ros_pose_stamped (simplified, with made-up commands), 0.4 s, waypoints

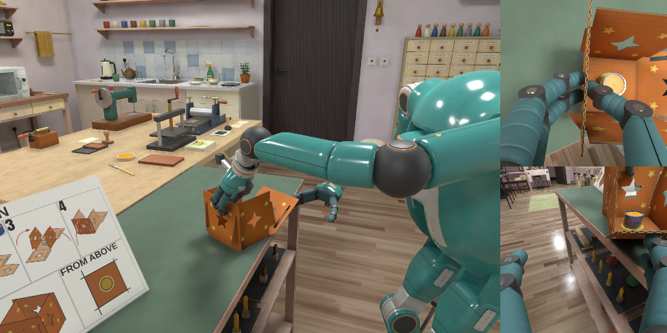R 409 -62 855, 68 71 -19, 73 -69 0, 126, tips 0 -75 145, 12 74 147, -12 74 146. L 654 33 919, 32 -42 -85, -74 -67 5, 0, tips 0 8 145, 12 -4 145, -12 -5 146. Base. Camera 631 859 1319, -5 -94 -33, -100 5 0
right_pose: {position: {x: 0.4086, y: -0.0616, z: 0.8545}, orientation: {x: -0.708, y: -0.305, z: -0.586, w: 0.252}}
right_gripper: {position: 0.1261}
right_thumb: {thumb_x: 0.0000, thumb_y: -0.0747, thumb_z: 0.1453}
right_index: {index_x: 0.0115, index_y: 0.0742, index_z: 0.1465}
right_middle: {middle_x: -0.0115, middle_y: 0.0744, middle_z: 0.1464}
left_pose: {position: {x: 0.6541, y: 0.0327, z: 0.9192}, orientation: {x: 0.881, y: -0.384, z: 0.240, w: 0.133}}
left_gripper: {position: 0.0000}
left_thumb: {thumb_x: 0.0000, thumb_y: 0.0079, thumb_z: 0.1449}
left_index: {index_x: 0.0115, index_y: -0.0045, index_z: 0.1454}
left_middle: {middle_x: -0.0115, middle_y: -0.0049, middle_z: 0.1460}
base: {forward: 0.0000, left: 0.0000, turn_left: 0.000}

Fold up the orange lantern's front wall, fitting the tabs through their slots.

right_pose: {position: {x: 0.4443, y: -0.0299, z: 0.8993}, orientation: {x: -0.734, y: -0.315, z: -0.552, w: 0.238}}
right_gripper: {position: 0.1252}
right_thumb: {thumb_x: 0.0000, thumb_y: -0.0746, thumb_z: 0.1451}
right_middle: {middle_x: -0.0115, middle_y: 0.0736, middle_z: 0.1469}
left_pose: {position: {x: 0.6532, y: 0.0336, z: 0.9166}, orientation: {x: 0.882, y: -0.381, z: 0.240, w: 0.137}}
left_thumb: {thumb_x: 0.0000, thumb_y: -0.0163, thumb_z: 0.1314}
left_index: {index_x: 0.0115, index_y: 0.0210, index_z: 0.1292}
left_middle: {middle_x: -0.0115, middle_y: 0.0194, middle_z: 0.1315}
base: {forward: 0.0001, left: 0.0001, turn_left: 0.000}
